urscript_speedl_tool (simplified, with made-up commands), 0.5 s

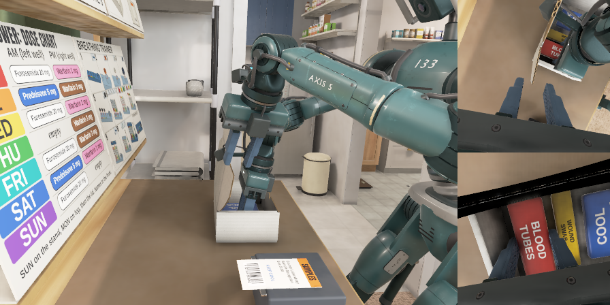R 44 341 749, -20 98 -1, -7 -1 100, 44. L 24 174 646, -24 92 31, 95 16 26, 31. Base. Camera 387, 1 24 97, 100 -3 0

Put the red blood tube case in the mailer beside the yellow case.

right: speedl(in_tool([-0.005, -0.001, 0.025, 0.00, 0.00, 0.00]), a=5)
right: rq_move(119)
left: speedl(in_tool([0.000, 0.000, 0.000, 0.00, 0.00, 0.00]), a=5)
left: rq_move(184)
set_base([0.000, 0.000, 0.000])
